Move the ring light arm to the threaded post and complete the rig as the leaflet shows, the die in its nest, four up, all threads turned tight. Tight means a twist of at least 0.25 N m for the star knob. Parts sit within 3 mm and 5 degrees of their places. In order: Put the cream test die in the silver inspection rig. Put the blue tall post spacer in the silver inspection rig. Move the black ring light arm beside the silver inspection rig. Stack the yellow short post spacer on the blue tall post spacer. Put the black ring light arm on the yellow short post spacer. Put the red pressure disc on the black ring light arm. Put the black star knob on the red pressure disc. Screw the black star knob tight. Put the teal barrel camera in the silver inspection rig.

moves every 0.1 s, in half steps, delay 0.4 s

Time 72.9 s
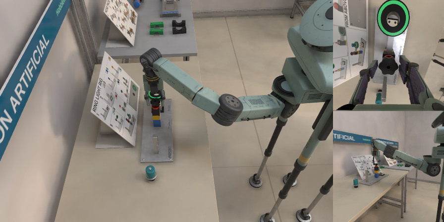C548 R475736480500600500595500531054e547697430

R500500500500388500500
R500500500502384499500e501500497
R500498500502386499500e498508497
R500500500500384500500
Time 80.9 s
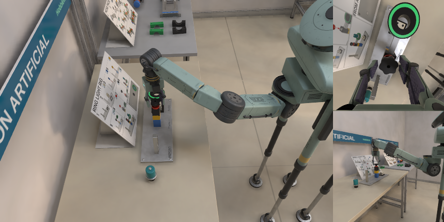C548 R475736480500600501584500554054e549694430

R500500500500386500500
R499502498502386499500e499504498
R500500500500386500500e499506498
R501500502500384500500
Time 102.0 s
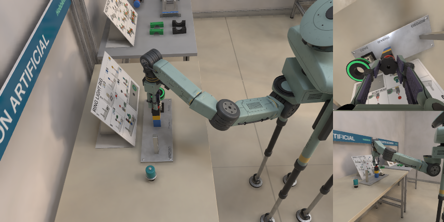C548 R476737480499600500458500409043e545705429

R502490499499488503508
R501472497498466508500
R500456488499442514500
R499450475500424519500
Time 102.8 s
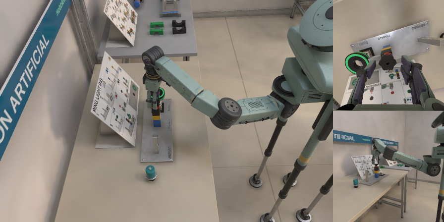C548 R475730478491600498492497400064e548699427

R499492433516414527500e548496448
R502498429519414528500e541520443
R502502425522416529500e542528442
R501508420527416530500
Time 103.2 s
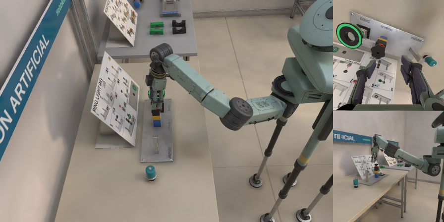C548 R475724468477597494546506411064e558694418

R501512416530418531500
R503514415533420532500
R503518415536420532500
R502520417538424533500
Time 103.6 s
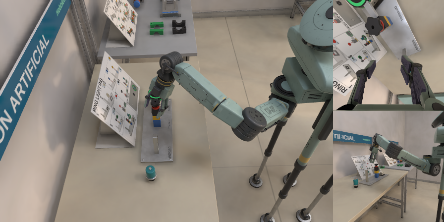C548 R475724453462592490585530456064e567698406

R501524420542426535500
R502528422545426536500e555556456
R502530429548428537500e555550463
R501534434549432539500e553550468
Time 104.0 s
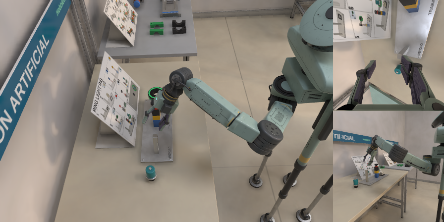C548 R475727436449585486583553516064e580704395

R501540439551434539500
R502546445556436539500
R501552455556440539500
R499554468555446537500
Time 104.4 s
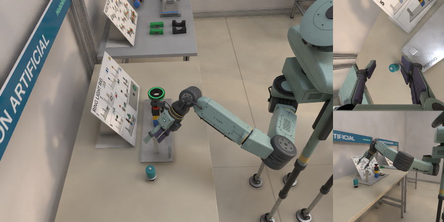C548 R475733420436575482546555569064e591714387

R500552477551454535500
R500542488539468526500
R500528496524480516500
R500516500
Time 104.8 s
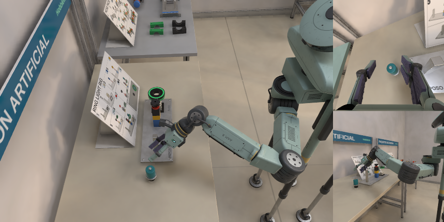C548 R475744409425562479491522597064e598733382

R500506500501496502500
hold
R500500500500500500500
hold
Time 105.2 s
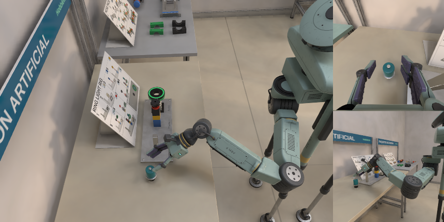C548 R475750408420556478473500596064e601745383

hold
R493522497500502500500
R485546495
R481562492500502500500
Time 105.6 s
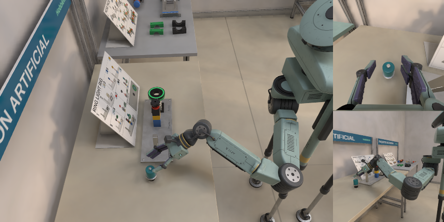C548 R475751407421556477473500596064e601745383

R481558495
R485548495
R489534497
R495520499
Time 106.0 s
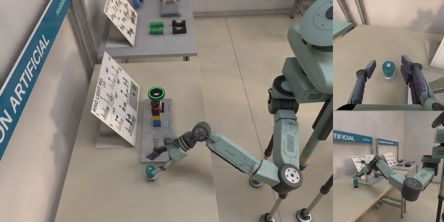C548 R473758407420556478474500597064e600749383

hold
hold
R500500500500500500460
R500500500500500500460
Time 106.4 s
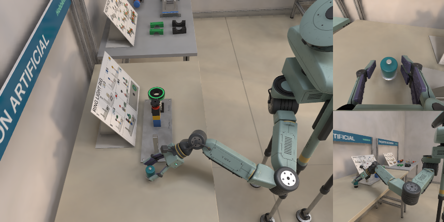C548 R471765406420556478474500597064e600754384

R500500500500500500460
R500500500500500500460
R500500500500500500460
R500500500500500500460
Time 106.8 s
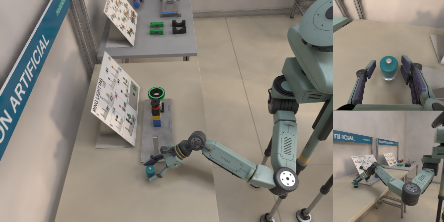C548 R471766406420556478474500597059e600754384

R500500500500500500490
R500500500500500500490
R500500500500500500490
hold
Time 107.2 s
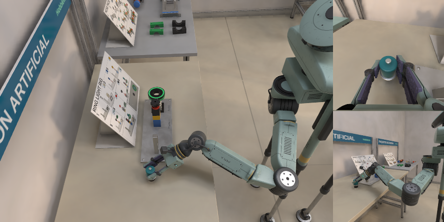C548 R471766406420556478474500597039e600754384

hold
hold
R500468500
R500434504
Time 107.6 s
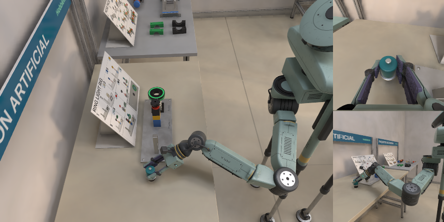C548 R471766406420556478474500597039e600754384

R501402513500502500500
R501394525500504500500
R501392541500504500500
R502400557500506500500e470430504
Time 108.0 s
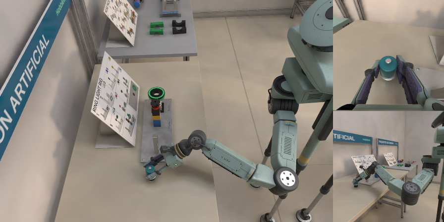C548 R471759406420556478474500597038e599751384

R503408575500508500500
R503418587500510500500
R503434598500510500500
R504446605501512502500
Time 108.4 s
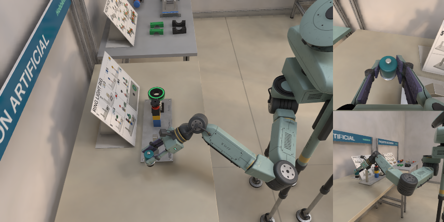C548 R471738414420556481477500597038e593737384

R506458611501512502500
R505466614500514500500
R503472619500514500500
R503480619500514500500
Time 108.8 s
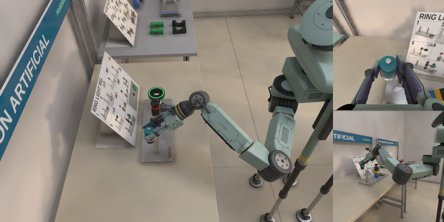C548 R472724434418556487484500599038e584726387

R505486618500514500500
R506490620500514500500
R506494620500514500500
R504500621500514500500
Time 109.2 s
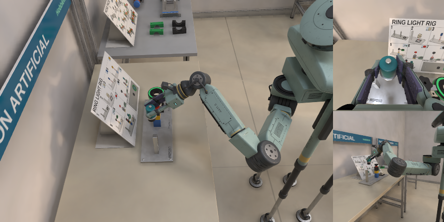C548 R473718457418556495494500600038e573719394

R504508621501516502500
R505518618501516502500
R505536606500516500500
R505550590500516500500
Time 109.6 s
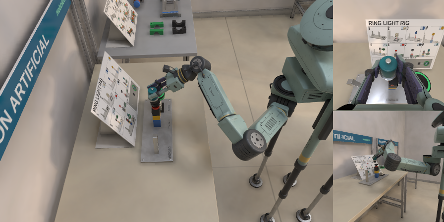C548 R475717485418556504505500600038e562714404

R503556556500512500500
R502550527500508500500
R501530509
R500512500
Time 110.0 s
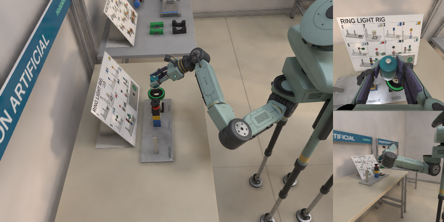C548 R476724504418556511514501599038e552714414

hold
hold
hold
hold
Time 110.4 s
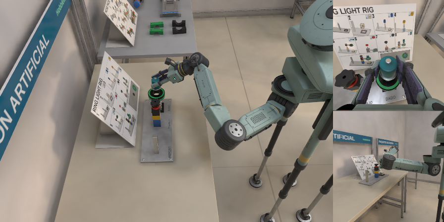C548 R476731508418556514518500598038e550718414

hold
R500506500501500502500
R498512501
R497514499
R500512500
R502510499
R500510500
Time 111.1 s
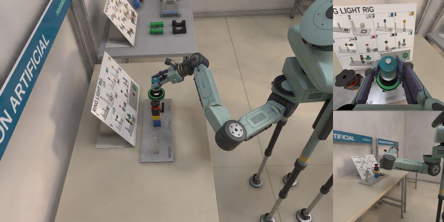C548 R476731508418556514518500598038e550719414

R500516500
R500520500
R500524500
R500522500500500500526
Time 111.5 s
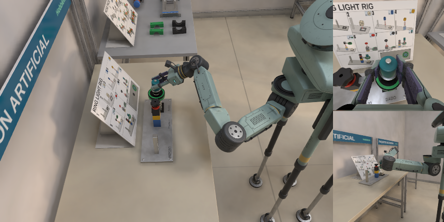C548 R476734507418555514518500598038e550720414

R500514500
hold
hold
hold
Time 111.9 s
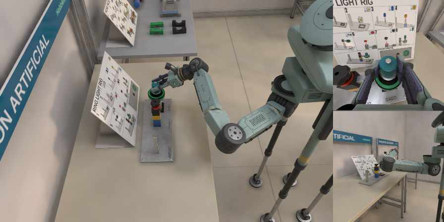C548 R476738507418556515518500598038e550722413

R500502500
hold
hold
hold
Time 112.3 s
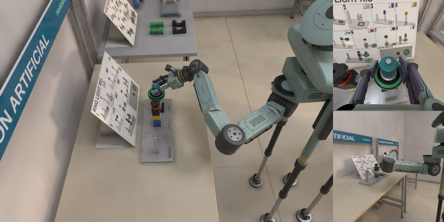C548 R476739507418556515518500598062e550723413

R521486497
R543472493
R564458490
R573450486
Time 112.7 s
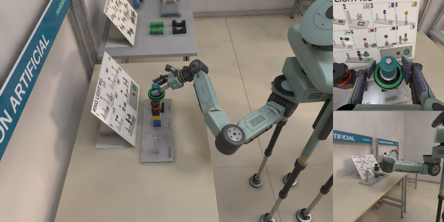C548 R476740507418556515518500598065e550723413

R576448487
R572452487e526466485
R558462491e522470487
R542472492
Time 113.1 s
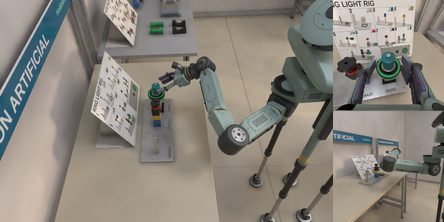C548 R487732505418555515518500598065e554719410

R521484497
hold
hold
hold
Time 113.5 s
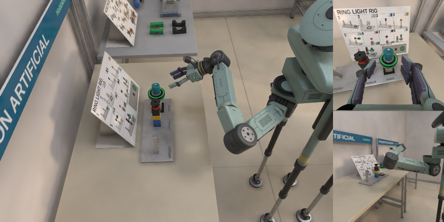C548 R500724503418555515518500598065e558713407

hold
hold
hold
hold
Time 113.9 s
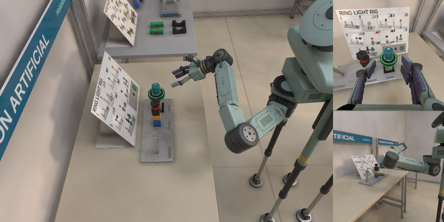C548 R500723503418556515518500598065e559713407

hold
hold
hold
hold
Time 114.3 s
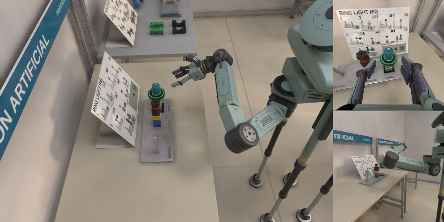C548 R500723503418556515518500598065e558713407

hold
hold
hold
hold
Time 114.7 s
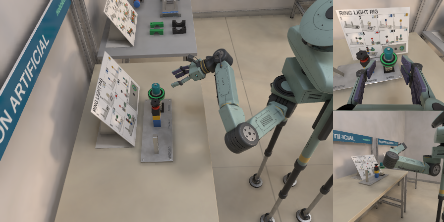C548 R500723503418556515518500598065e558713407

done
